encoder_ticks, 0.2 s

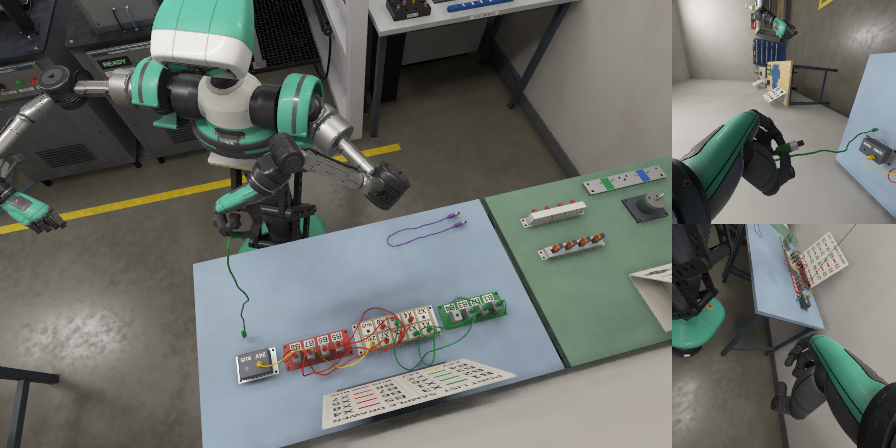R joints 81 89 -85 79 129 -82 -96, 387 -498 1082, 10 -1 -100, 18 98 1, 15, tips 17 26 107, 17 68 108, 6 43 74, -10 40 66, -21 39 59. L joints 66 57 -23 123 89 -84 -42, 432 177 1345, 67 5 -74, -8 100 -1, 2, tips 18 -34 106, 18 -58 108, 7 -45 63, -10 -43 56, -22 -42 51. Torso joints 382. Base. Camera 701 467 2021, -45 -13 -88, -21 98 -3
2969,3066,1084,2946,3512,1117,951,15,17,26,107,17,68,108,6,43,74,-10,40,66,-21,39,59,2801,2698,1788,3442,3062,1097,1571,2,18,-34,106,18,-58,108,7,-45,63,-10,-43,56,-22,-42,51,382,0,0,2048

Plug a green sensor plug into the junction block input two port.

2969,3066,1084,2946,3512,1117,951,15,17,26,107,17,68,108,6,43,74,-10,40,66,-21,39,59,2897,2656,1785,3386,3081,1046,1550,0,18,-40,104,19,-52,105,7,-44,63,-11,-43,56,-21,-41,52,382,0,0,2048
